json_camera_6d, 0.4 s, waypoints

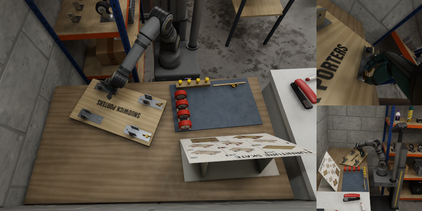R -250 -83 993, 5 44 90, -76 -57 32, 18, tips 2 24 103, 20 53 105, 7 56 106. Base. Camera 890, -5 -44 -90
{"arm": {"position": [-0.250, -0.083, 0.993], "rotation": [-0.650, 0.696, -0.303, -0.758, -0.570, 0.317], "gripper": 0.018, "thumb": [0.002, 0.024, 0.103], "index": [0.020, 0.053, 0.105], "middle": [0.007, 0.056, 0.106]}, "base": [0.000, 0.000, 0.000]}

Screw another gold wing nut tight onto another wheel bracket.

{"arm": {"position": [-0.248, -0.088, 0.990], "rotation": [-0.446, 0.817, -0.366, -0.894, -0.381, 0.237], "gripper": 0.024, "thumb": [0.012, 0.019, 0.105], "index": [0.020, 0.060, 0.106], "middle": [0.006, 0.060, 0.106]}, "base": [0.000, 0.000, 0.000]}
